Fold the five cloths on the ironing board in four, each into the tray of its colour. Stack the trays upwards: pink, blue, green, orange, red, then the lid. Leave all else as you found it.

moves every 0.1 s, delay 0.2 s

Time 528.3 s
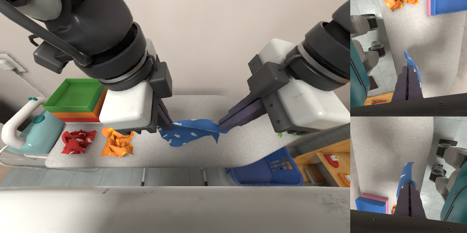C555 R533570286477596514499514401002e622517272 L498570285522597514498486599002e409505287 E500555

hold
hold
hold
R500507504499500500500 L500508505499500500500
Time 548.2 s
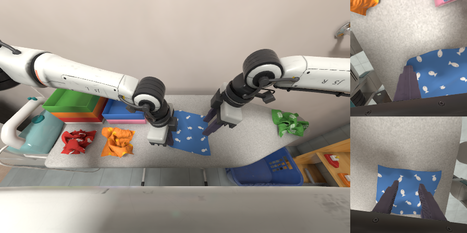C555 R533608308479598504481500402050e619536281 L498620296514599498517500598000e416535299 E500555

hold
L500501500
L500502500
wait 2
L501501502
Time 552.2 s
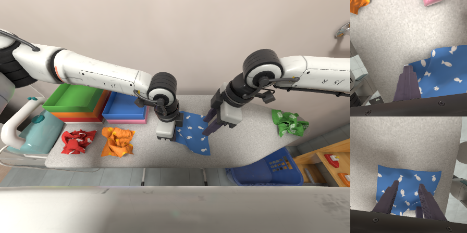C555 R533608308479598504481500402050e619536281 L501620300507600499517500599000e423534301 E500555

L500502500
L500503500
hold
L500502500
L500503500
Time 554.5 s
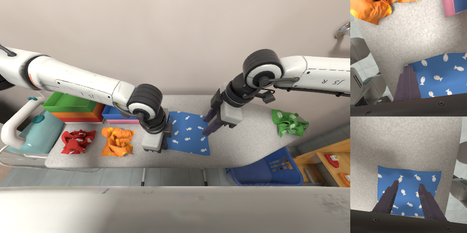C555 R533608308479598504481500402050e619536281 L492621292508600500517499599000e415534298 E500555

L498490500
L496481501498500501510
L498480504498500499500
L499484508499500498525
L500487514499500496500
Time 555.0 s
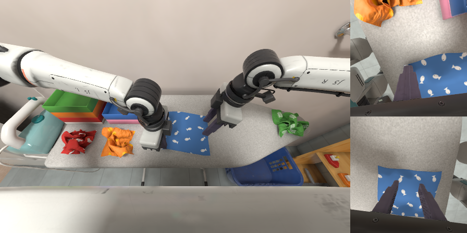C555 R533608308479598504481500402050e619536281 L491615292507600498517501599000e413532297 E500555

L500489518499500495514
L500491523499500495500
L501493527499500495512
L501496529499499495500
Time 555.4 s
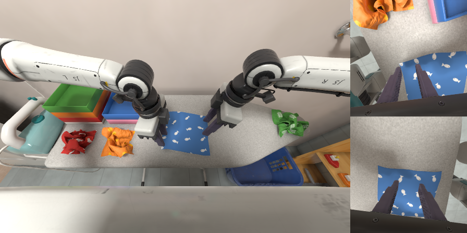C555 R533608308479598504481500402050e619536281 L491609300514599496517501599039e408531295 E500555

L501498527499500496500
L500499517500500498500
hold
hold
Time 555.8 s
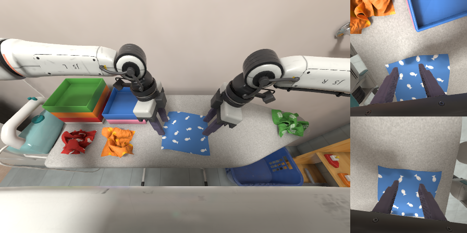C555 R533608308479598504481500402050e619536281 L492608310520598495517502599051e406533294 E500555

hold
R500507500500498500500 L506507503501499500500
R500515499500497500500 L510514506501499499500
R500518499499497500500 L510518505501499499500
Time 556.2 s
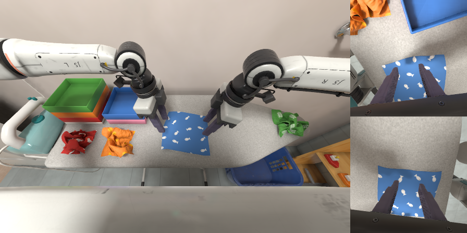C555 R533608308479598504482501402050e619537281 L492608311520598496516501599051e407534295 E500555

R500518500 L506518503501498500500
R500519499500498499500 L503518502e503504502
R500518500 L501517501
R500511500500500500500 L500511500
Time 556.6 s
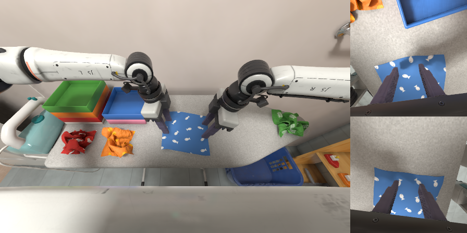C555 R534616307479598503485500401050e618540282 L495616313520598497514500599051e410537297 E500555

hold
hold
hold
hold
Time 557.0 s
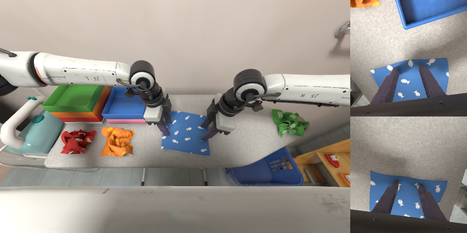C555 R533619307480598503486500401050e618542282 L496619313520598497514500599051e410538297 E500555

R500501500 L500502500
R500502500 L501503500
R500502500 L501504500
R499502500 L501505500
hold
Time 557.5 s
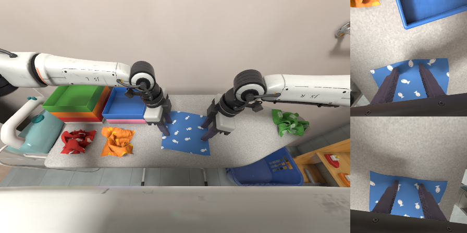C555 R534620307480598503486500401050e618542283 L496620313520598497514500599051e411538297 E500555

R500502500
L501504500500500499500
hold
hold
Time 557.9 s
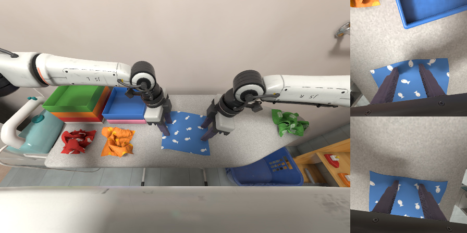C555 R533620308480598503486500401050e618542283 L496620313520598497514500599051e411538297 E500555

R500503500500500500490 L501504500500500500490
hold
hold
L500504500500500499497
hold
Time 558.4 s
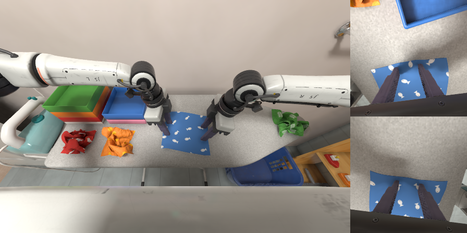C555 R533620307480598503486500401040e617542283 L496620313520598497514500599042e411538297 E500555

L500505500500500500500
R500503501500500500490 L500504500500500500490
L500504500500500500490
hold
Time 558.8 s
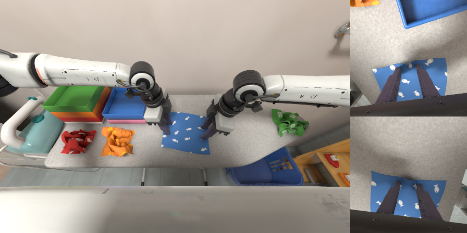C555 R533620308480598503486500401031e617542283 L496620313521598497514500599030e410538297 E500555

hold
R500503500500500500490 L500505501500500500490
hold
R500503500499500500497
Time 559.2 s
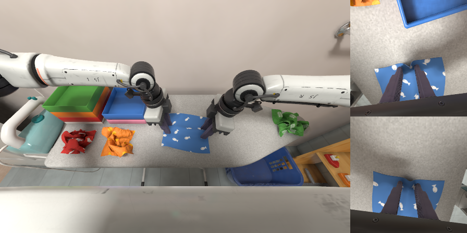C555 R533620308480598503486501401021e617542283 L496620313521598497514500599030e410538297 E500555

L500504501
hold
hold
R500503500500500500491 L499504501500500500490
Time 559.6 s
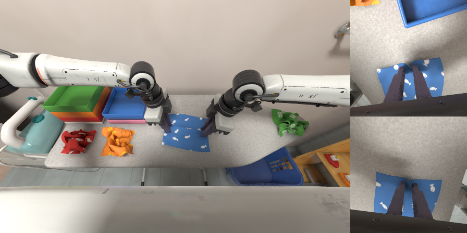C555 R533620308480598503486500401018e617542283 L496620313521598497514500599021e411538297 E500555

hold
L499505501
R500504499
R500504499499500500495 L499505501500500501492
hold
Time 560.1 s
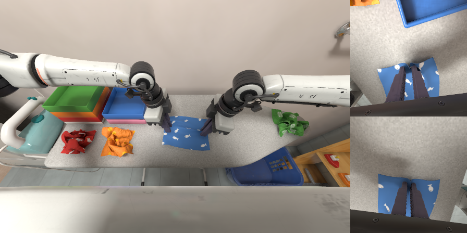C555 R533620308480598503486501401009e617542283 L496620313521598497514500599016e410538297 E500555

L499504501500499500493
L499504501500499500493
L499505501500500501493
R501503500500500500490
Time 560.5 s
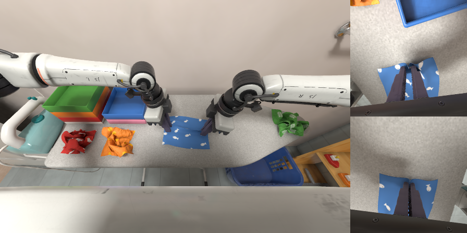C555 R533620308480598503486500401003e617542283 L496620313521598497514500599014e410538297 E500555

hold
R501504500
L499504501
hold
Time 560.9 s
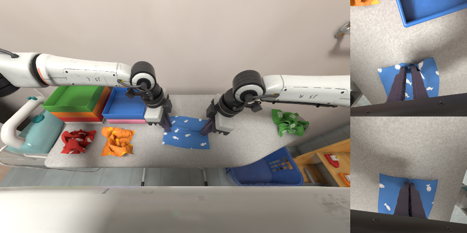C555 R533620308480598503486501401003e617542283 L496620313521598497514500599014e411538297 E500555

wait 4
L499504501500500500510
L499504501500500500509
hold
hold
L499504500500499500509
hold
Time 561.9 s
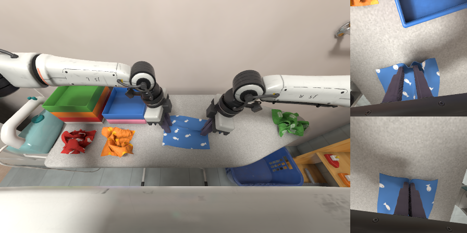C555 R533620308480598503486500401003e617542283 L496620313521598497515499599023e411538297 E500555

hold
hold
hold
L498503499
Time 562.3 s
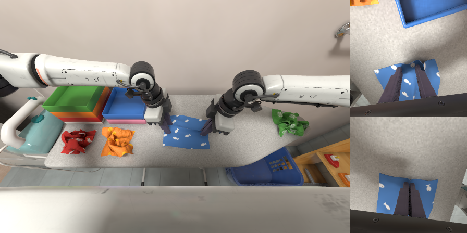C555 R533620308480598503486500401003e617542283 L496620313521598498514499599032e410538297 E500555

L499504499500500501510
L499504499
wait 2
L499503499499500500511
hold
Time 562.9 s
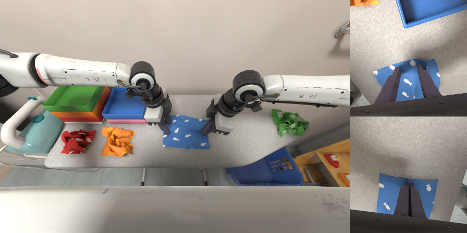C555 R533620308480598503486500401003e617542283 L496620313521598498514499599042e411538297 E500555

L499504502
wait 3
R501498500 L499497502
R501492500 L499490502500500501500
R500488500 L501486501
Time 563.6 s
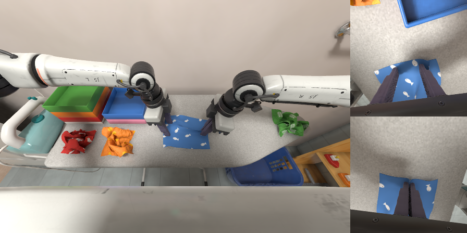C555 R533620308480598503486500401003e617542283 L496620313521598497514500599052e410538297 E500555

R500489499 L501487500
R500493500 L500493500
L500498500
hold
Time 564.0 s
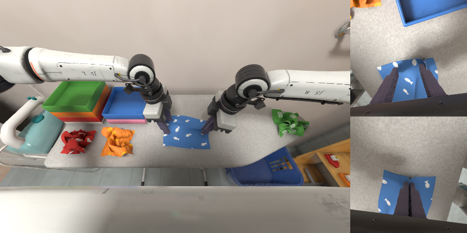C555 R533615307480598503486500401003e618540282 L496614313520598497514500599053e410536297 E500555

hold
L503500511500501501493
L506500521501502502486
L507500520501503502500
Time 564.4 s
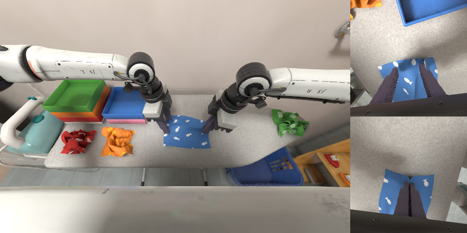C555 R533615307480598503486500401003e618540282 L496614315520598497515500599053e412536297 E500555

L505502514500502502500e513496505
L504510510e510502504
L502517506
L501514502
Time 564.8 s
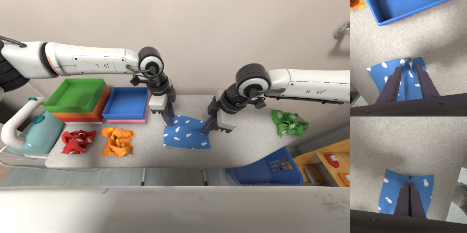C555 R533617307480598503486500401003e618541283 L499619322517598497517500598039e417537300 E500555

hold
hold
hold
hold
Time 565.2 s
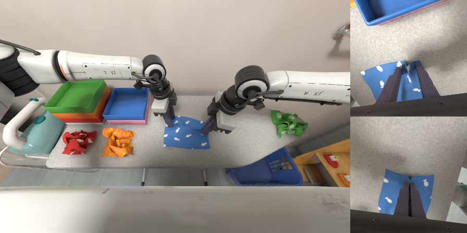C555 R533617307480598503486500401003e618541282 L499621322517598497517500598039e418539300 E500555

hold
L500501500
L500503500
L500504500
L501503500
L501504500
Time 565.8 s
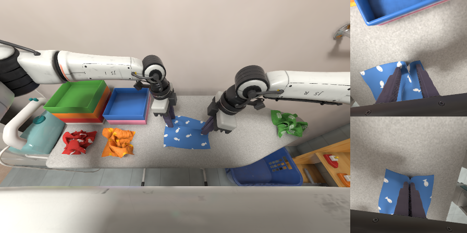C555 R533617307480598503486500401003e618541282 L499621322517598497517500599038e418540300 E500555

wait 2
L501503501500500500509
L501503502
L501503504500500500517
L501503506
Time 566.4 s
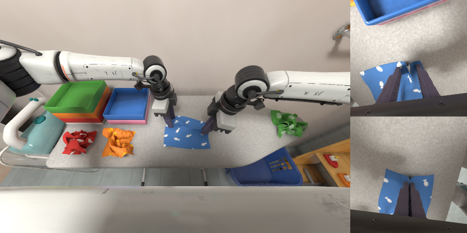C555 R533617307480598503486500401003e618541283 L499621323517599497517500599039e419540300 E500555

L501503506500500500526
L501503504
L501503505501500500508
L501503506
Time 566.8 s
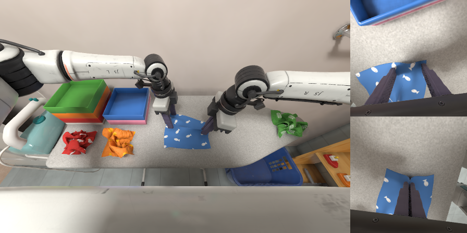C555 R533617307480598503486500401003e618541283 L500621325517599497517500599064e420540301 E500555

L500503505
L500503504
hold
hold
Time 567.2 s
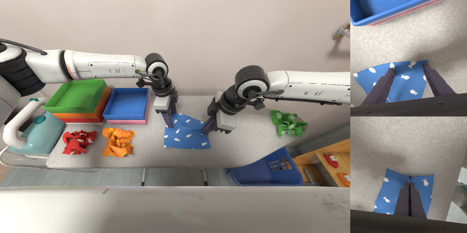C555 R533617307480598503486500401003e618541283 L500621326517599497517500599072e421540301 E500555

L500493500500500499500
L500486500500500499494
L499486498
L498491495500499499485
